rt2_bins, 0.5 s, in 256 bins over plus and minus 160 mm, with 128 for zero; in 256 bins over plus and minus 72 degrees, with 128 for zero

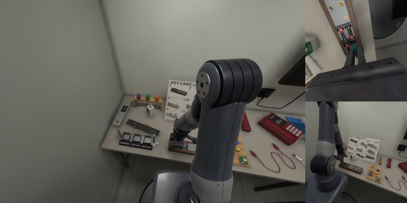R 327 76 66, 0 0 -100, -100 -1 0, 12. Base. Camera 19 168 768, 67 12 -73, 17 -98 0

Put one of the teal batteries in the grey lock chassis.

0 129 127 115 129 128 128 255 128 128 128
